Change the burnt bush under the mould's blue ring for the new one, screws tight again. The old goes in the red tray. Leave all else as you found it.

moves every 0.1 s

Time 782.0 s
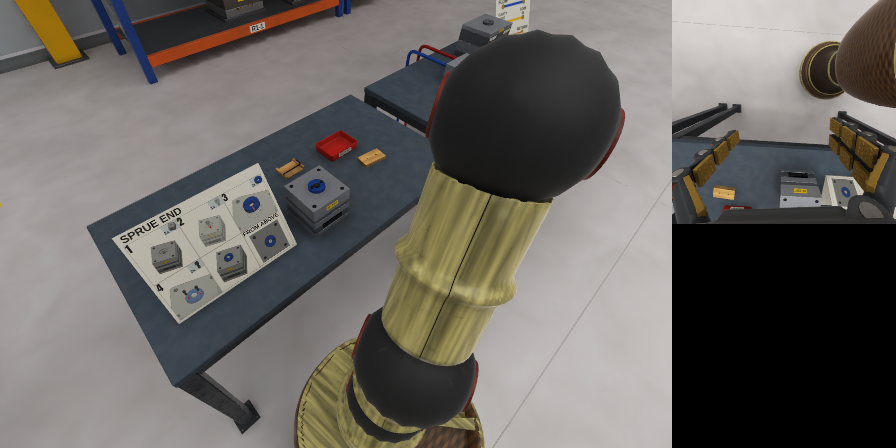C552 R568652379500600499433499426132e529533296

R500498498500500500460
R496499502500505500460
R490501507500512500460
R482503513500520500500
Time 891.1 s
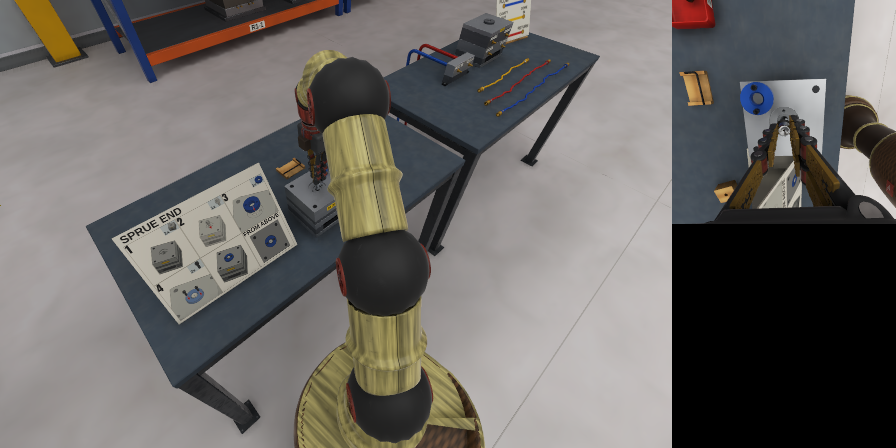C552 R485681439500600500567500426019e504562348

R500503498
R500504499
R500503499
R500504498
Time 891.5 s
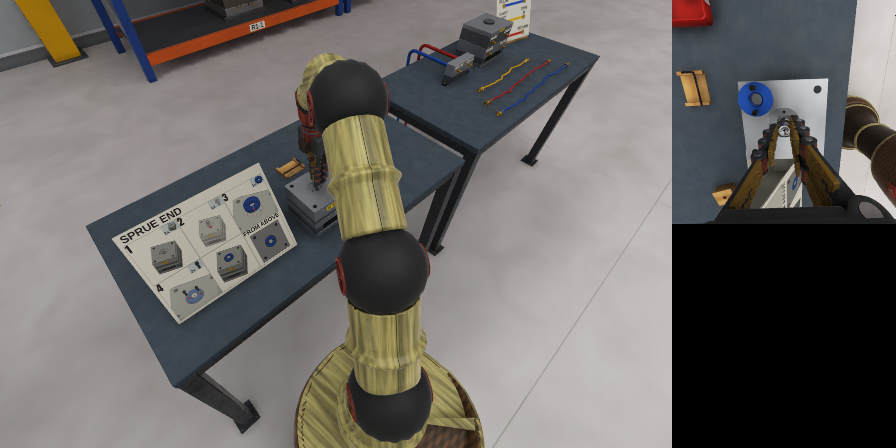C552 R485683439500600500567500426019e504563349

R500503498
R501503498
R500503498
R500504499
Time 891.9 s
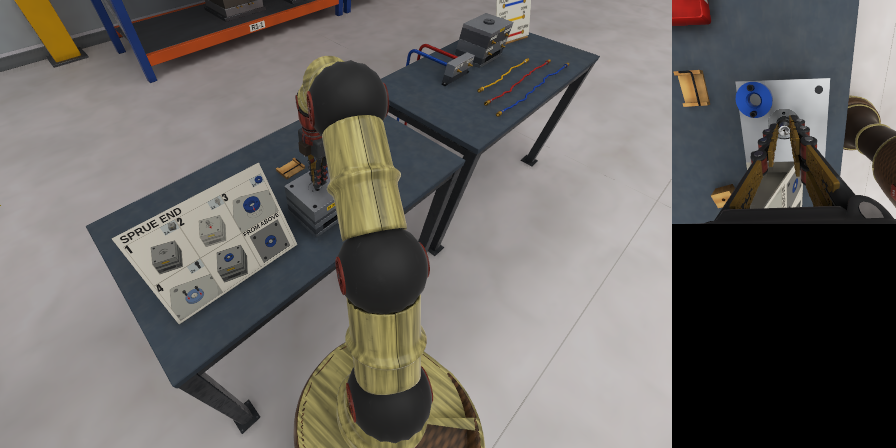C552 R485686439500600500567500426019e504563349

R500504499
R500503499
R501504498
R501504498
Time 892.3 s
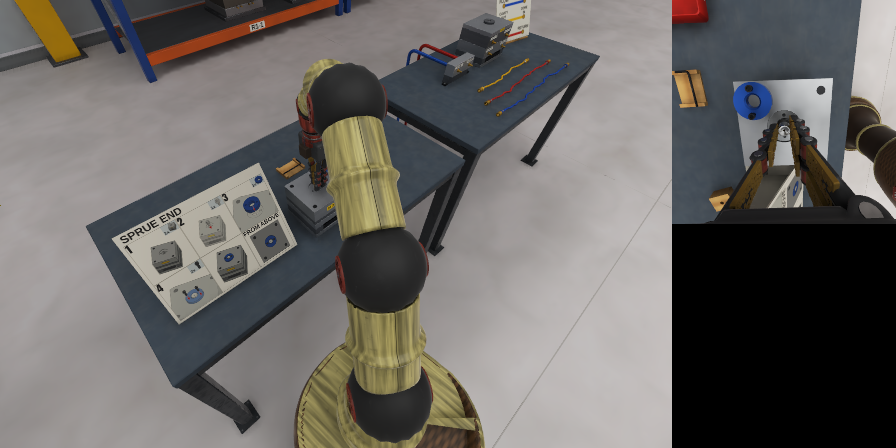C552 R485688439500600500567500426019e504564350

R500504498
R500502498
hold
hold
R500500498500500500511
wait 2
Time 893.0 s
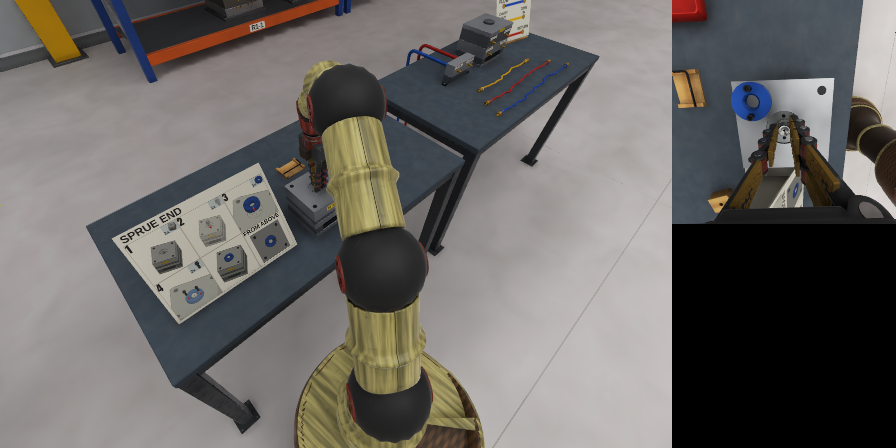C552 R485689439500600500567500426019e503565351

hold
hold
hold
hold
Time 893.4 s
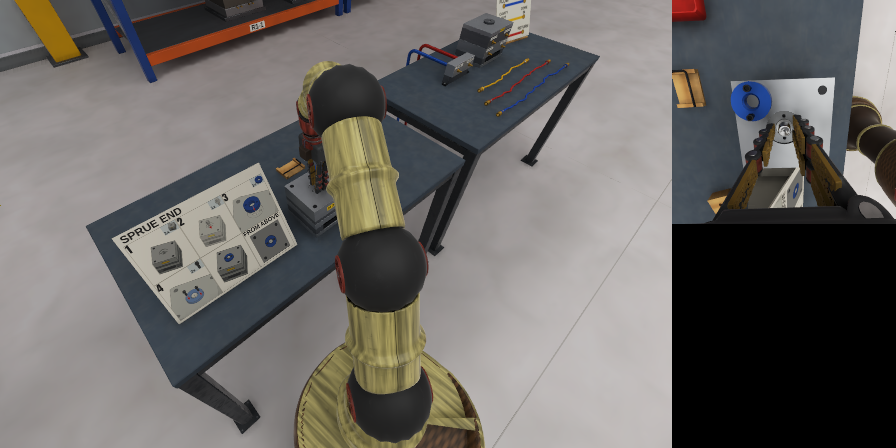C552 R485689439500600500567500426030e504565351

hold
R500494499
R500486499
R500479500500500500540
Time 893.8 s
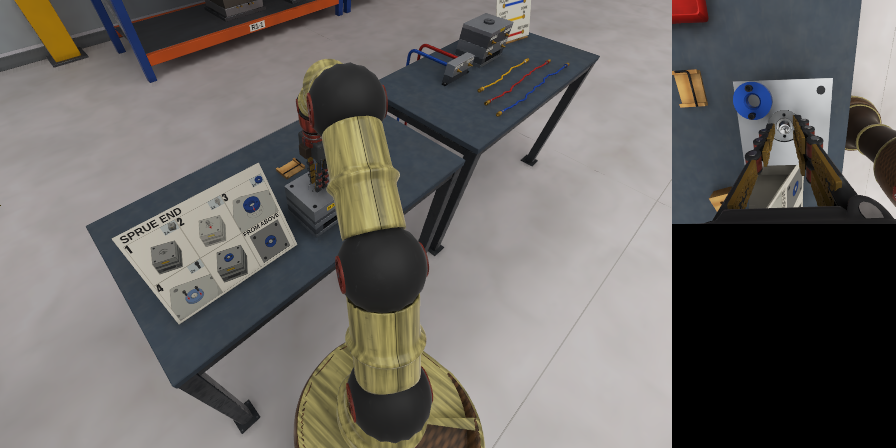C552 R485687439500600500567500426030e504564350

R501478500500500500540
R501483505500500500540
R501490512500500500540
R501496519500500500540
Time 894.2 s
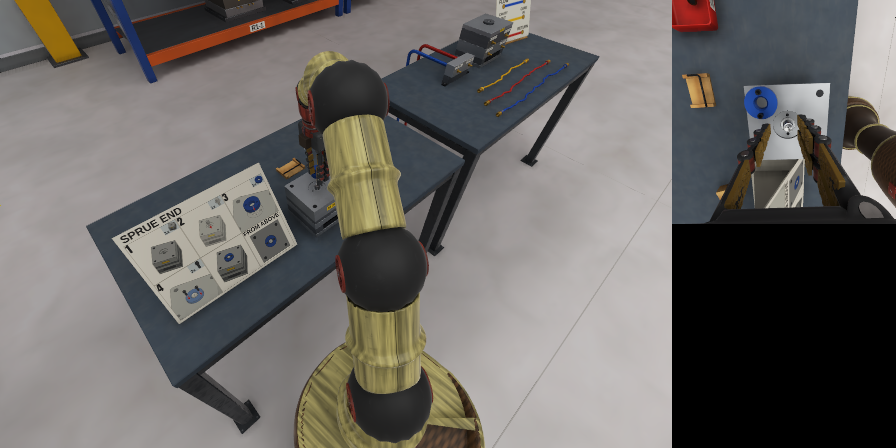C552 R485681443500600500567500426048e504564350

R501499524
R501498524
R501497520
R501497515
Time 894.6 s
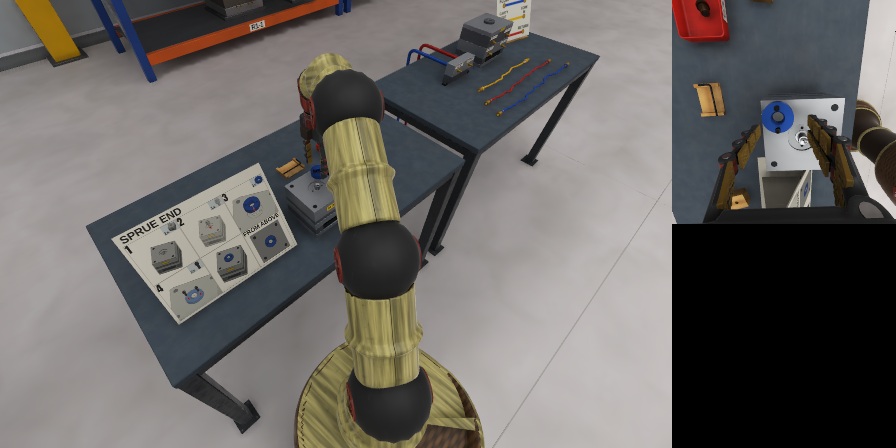C552 R485681452500600500567500426076e504570356

R500497511
R500499506
R500498503
hold
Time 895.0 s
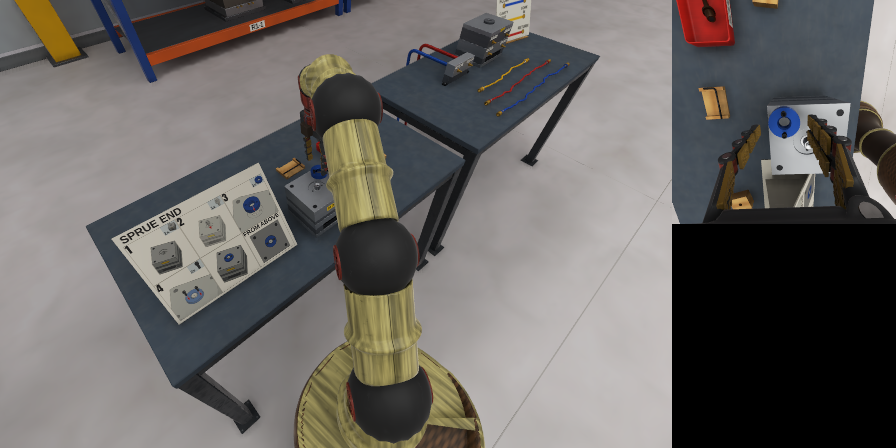C552 R485681455500600500567500426076e504572359

hold
hold
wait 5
R501504498
R501510498500501500500
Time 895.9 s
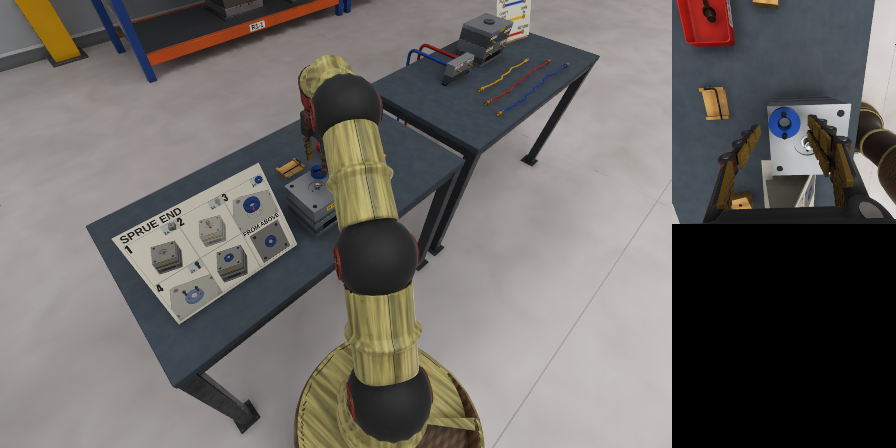C552 R486682456500600500567500426076e504572359

R501513498
R500511499
R500507498
R500504498
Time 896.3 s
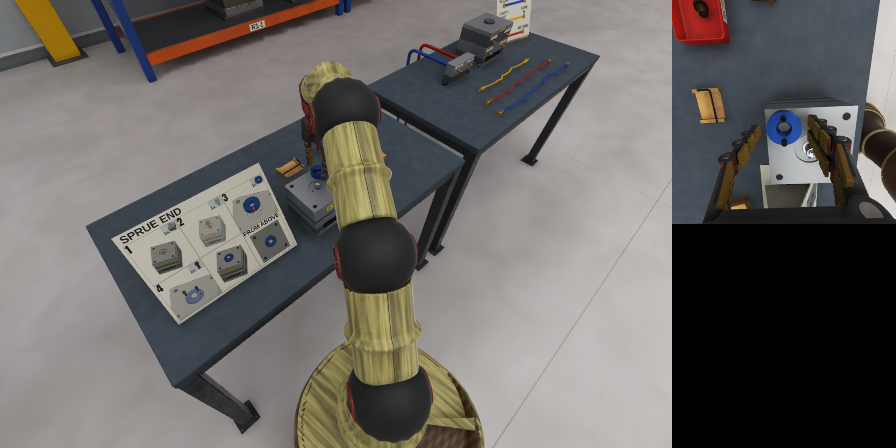C552 R486688455500600500567500425076e504575360

R500501498
hold
hold
R500497499500500500472
hold
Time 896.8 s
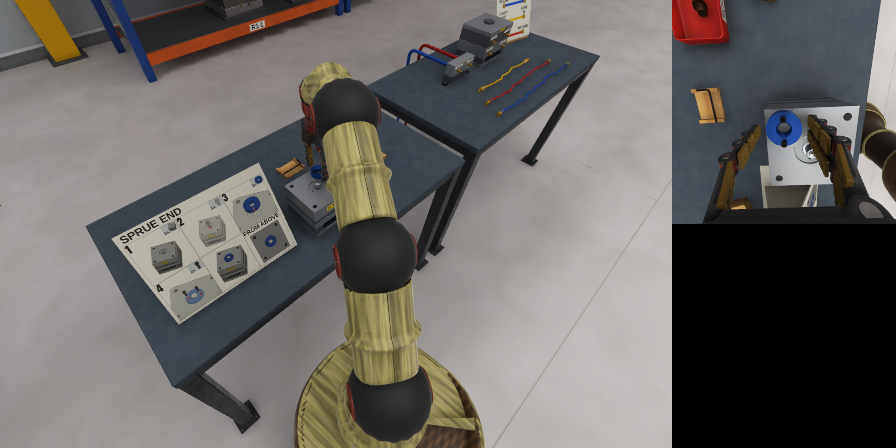C552 R486688455500600500567500425076e503575361

hold
hold
hold
hold
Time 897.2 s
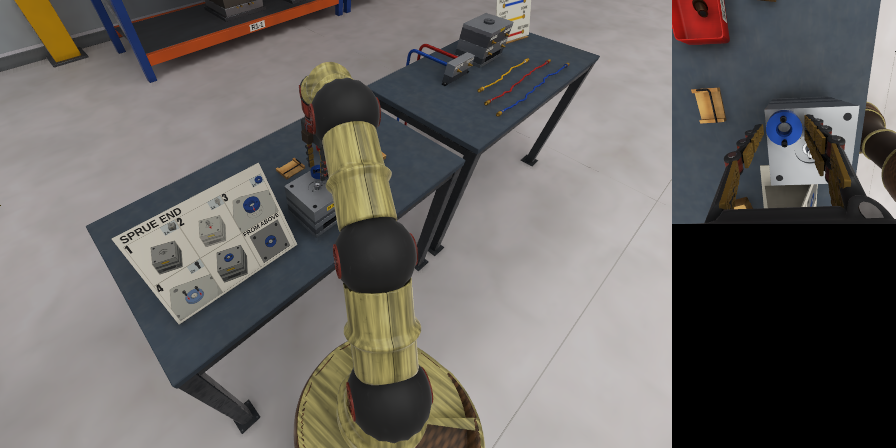C552 R486688455500600500567500425063e503575361

hold
hold
hold
hold
R501489498
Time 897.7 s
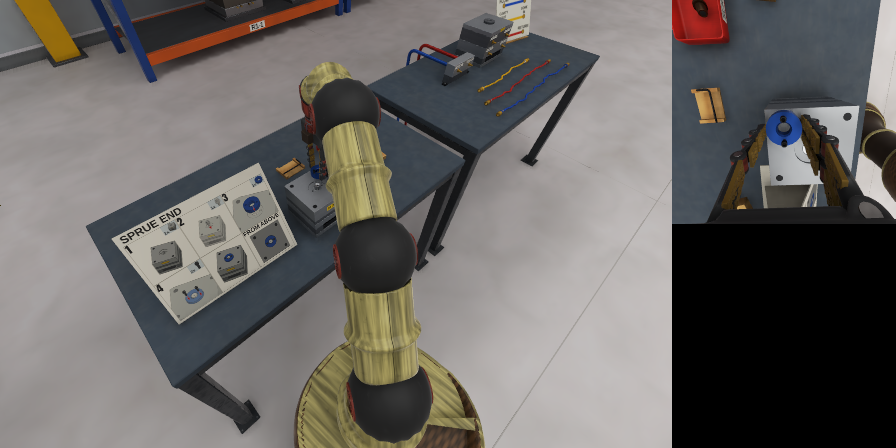C552 R486688455500600500567500425057e503575361

R501480498
R500475496
R500479491
R499487483
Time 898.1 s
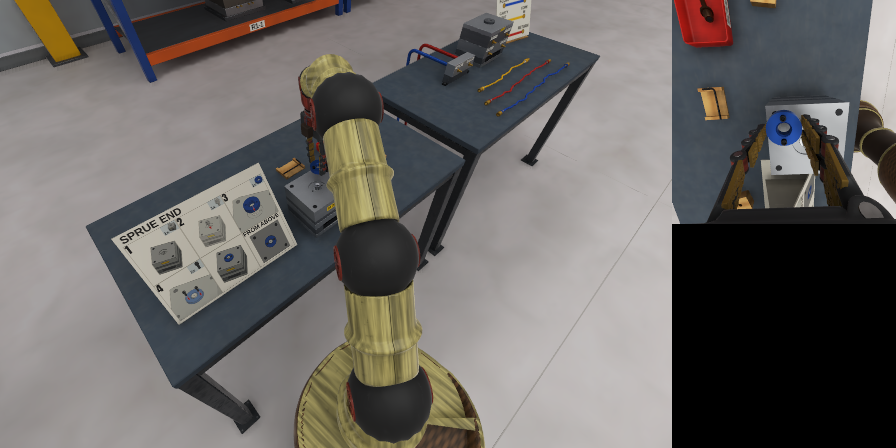C552 R486681454500600500567500425057e504571358

R499494475
R498497469
R498497469
R498499474
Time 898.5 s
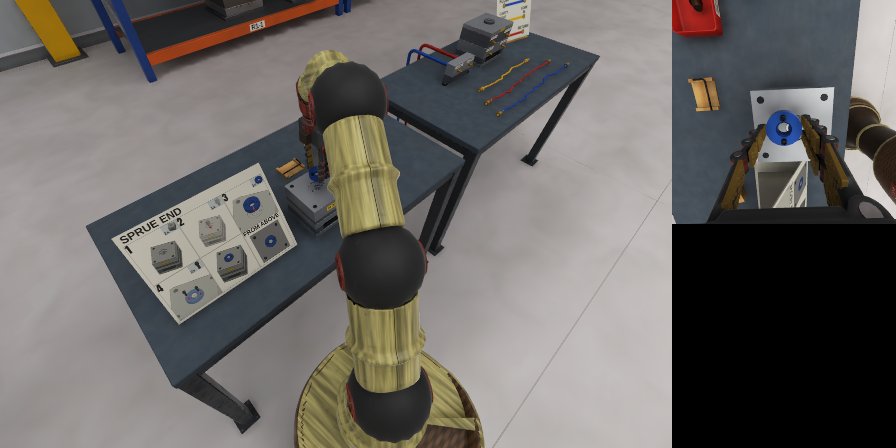C552 R485680445500600500566500425057e504564350

R499503482
R500507490
R500507496
R500503498
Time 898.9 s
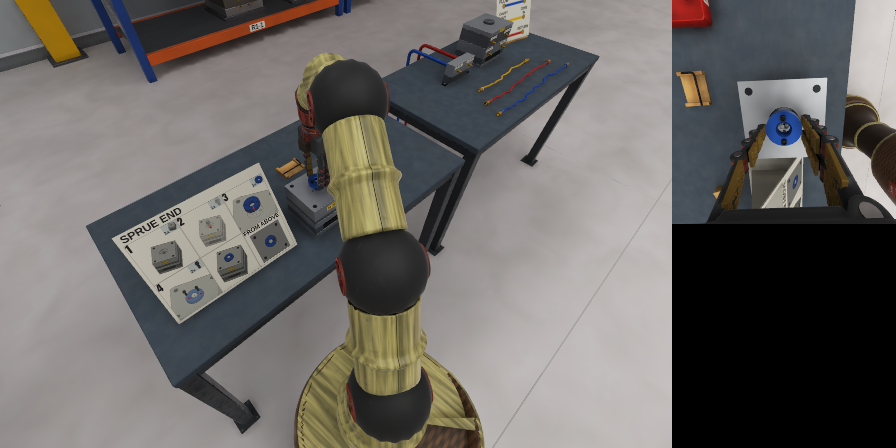C552 R485683439500600500567500425057e504563349

hold
hold
hold
hold
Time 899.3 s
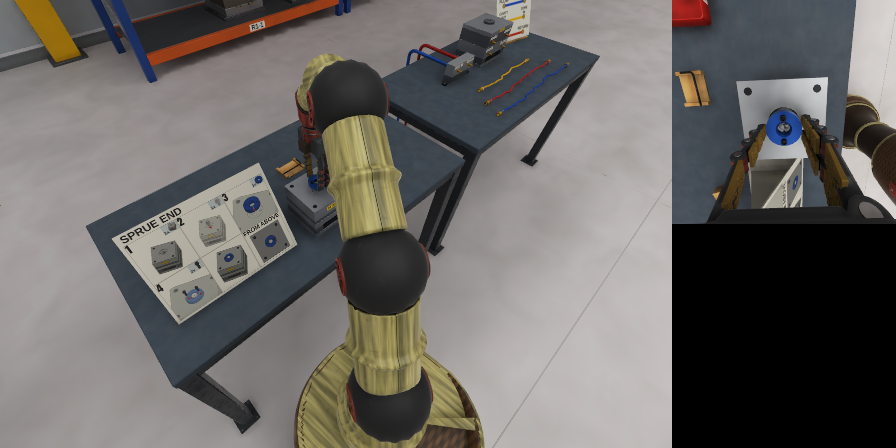C552 R485683439500600500567500425057e504563349

hold
hold
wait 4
R500499499500499501500
R500500498
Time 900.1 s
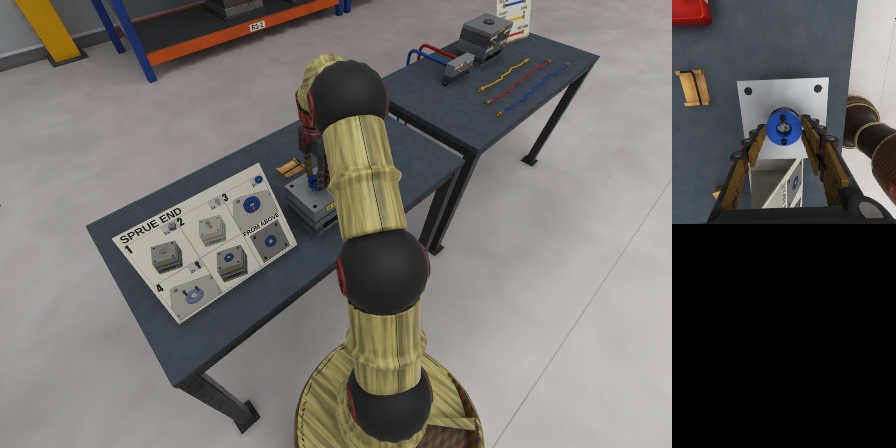C552 R485684439499600500567500426057e504563349

R500502498
R500502498
R500503499
R500502499
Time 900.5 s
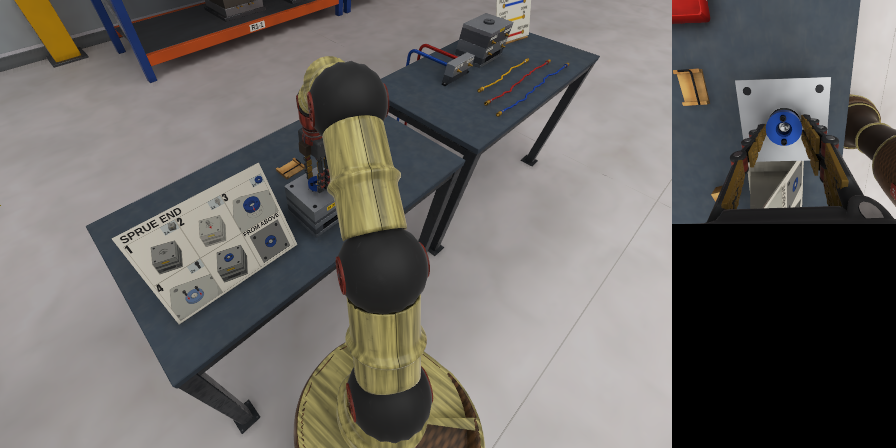C552 R485686439499600500567500426057e504564349

R500503498
R500503498
R500503498
R500502498
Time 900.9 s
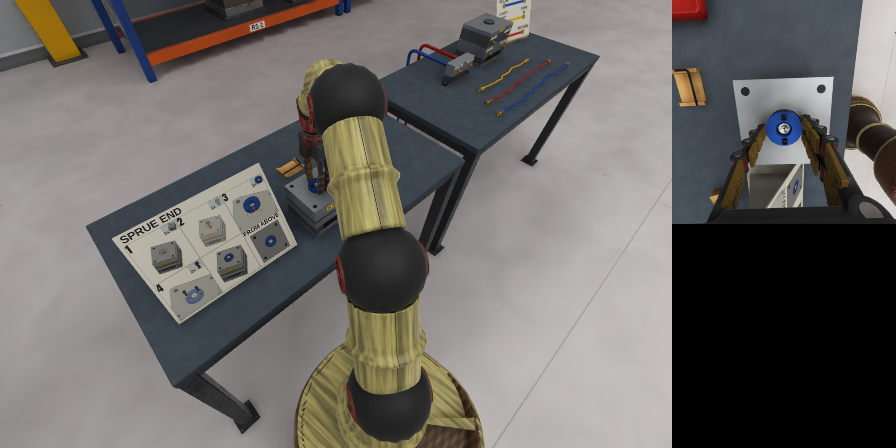C552 R484688439499600500567500426057e504565350

R500503498
R500502498
hold
R500497498
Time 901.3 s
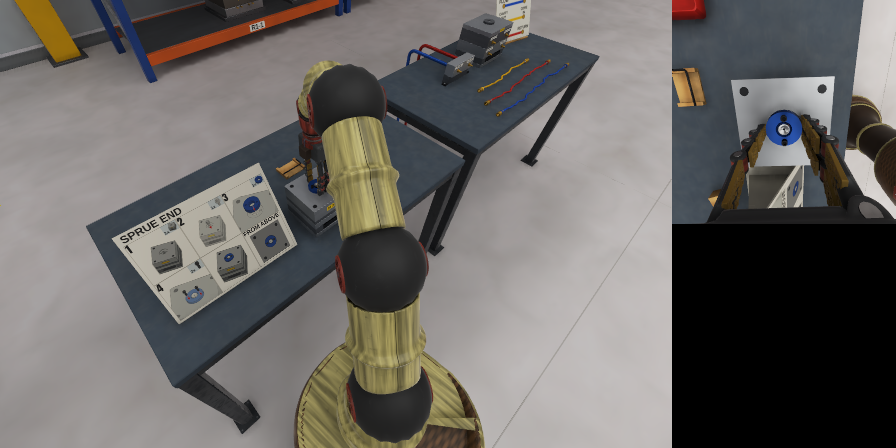C552 R484689439499600500567500426057e504565351

hold
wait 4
R500498499500500500513
hold
hold
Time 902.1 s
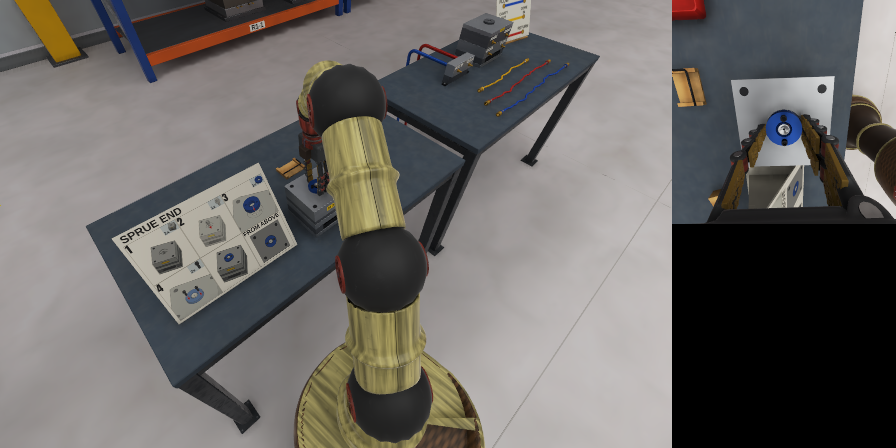C552 R484689439499600500567500426057e504565351

hold
hold
hold
R501495498
